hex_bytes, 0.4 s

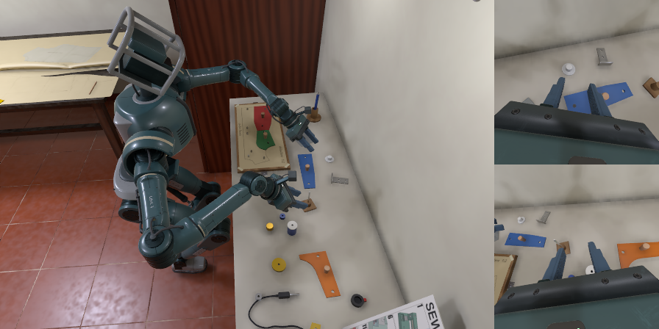R 132 830 635, 71 67 22, 30 0 -95, 44. L 228 902 971, 66 68 -33, -46 1 -89, 44. Base. Camera 979, -3 72 69, 100 5 0

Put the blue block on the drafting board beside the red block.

8008008008008008009AB8008008008008008009995BE57C80C
